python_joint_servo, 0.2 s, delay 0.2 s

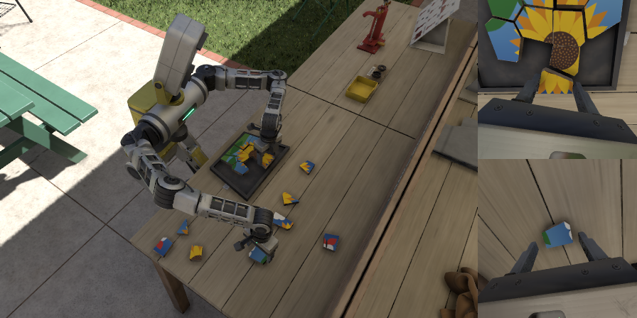R joints 107 29 -123 57 -64 78 123, 582 -273 49, 0 0 -100, -98 22 0, 79. L joints 86 33 -80 106 89 -98 54, 413 100 55, 0 0 -100, 32 95 0, 64. Torso joints 265. Base. Camera 785 -747 1173, -32 54 -78, 86 51 0
right.servo_j([1.867, 0.511, -2.155, 0.987, -1.110, 1.368, 2.146])
right.gripper.move(0.079)
left.servo_j([1.497, 0.575, -1.399, 1.855, 1.548, -1.710, 0.943])
left.gripper.move(0.064)
torso.move(0.265)
base.move(0.000, 0.000, 0.000)

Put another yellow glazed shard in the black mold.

right.servo_j([1.840, 0.511, -2.158, 0.989, -1.118, 1.340, 2.148])
right.gripper.move(0.075)
left.servo_j([1.476, 0.579, -1.411, 1.859, 1.525, -1.692, 0.932])
left.gripper.move(0.056)
